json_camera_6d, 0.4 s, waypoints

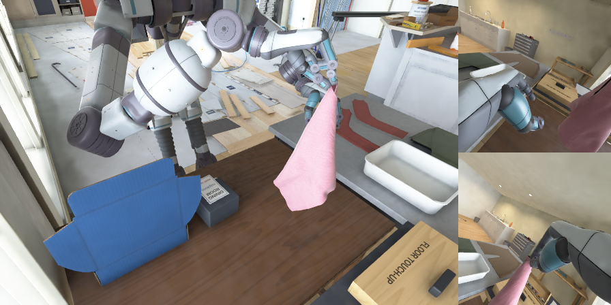R 226 -167 633, 63 71 33, 73 -39 -56, 0, tips 20 52 153, 25 66 155, 9 56 79. L 309 -83 914, -16 96 -22, -98 -12 18, 30, tips 21 -23 153, 22 -93 155, 9 -54 93. Base. Camera 736, 3 -79 -61
{"right": {"position": [0.226, -0.167, 0.633], "rotation": [0.273, -0.591, 0.759, 0.731, -0.386, -0.563], "gripper": 0.000, "thumb": [0.020, 0.052, 0.153], "index": [0.025, 0.066, 0.155], "middle": [0.009, 0.056, 0.079]}, "left": {"position": [0.309, -0.083, 0.914], "rotation": [-0.148, -0.247, -0.958, -0.975, -0.124, 0.183], "gripper": 0.030, "thumb": [0.021, -0.023, 0.153], "index": [0.022, -0.093, 0.155], "middle": [0.009, -0.054, 0.093]}, "base": [0.000, 0.000, 0.000]}

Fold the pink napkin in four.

{"right": {"position": [0.226, -0.167, 0.632], "rotation": [0.222, -0.601, 0.768, 0.742, -0.408, -0.533], "gripper": 0.000, "thumb": [0.022, 0.062, 0.150], "index": [0.027, 0.055, 0.152], "middle": [0.009, 0.056, 0.079]}, "left": {"position": [0.306, -0.087, 0.908], "rotation": [-0.069, -0.292, -0.954, -0.988, -0.109, 0.105], "gripper": 0.030, "thumb": [0.021, -0.023, 0.153], "index": [0.021, -0.092, 0.155], "middle": [0.009, -0.054, 0.093]}, "base": [0.000, 0.000, 0.000]}
